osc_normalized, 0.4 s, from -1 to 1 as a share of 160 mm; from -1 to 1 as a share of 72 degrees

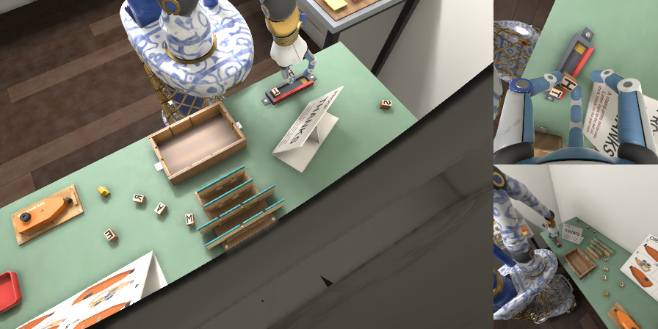R 345 169 81, 8 23 -97, 100 -5 7, 34, tips 0 -31 146, 30 17 147, -7 5 148. Camera 737 -255 736, -34 21 -91, 59 81 -3

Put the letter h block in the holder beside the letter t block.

[-0.003, -0.043, -0.067, -0.004, 0.009, 0.040, 0.74, 0.000, 0.000, 0.000, 0.000, 0.000, 0.000, 0.000, 0.000, 0.000]
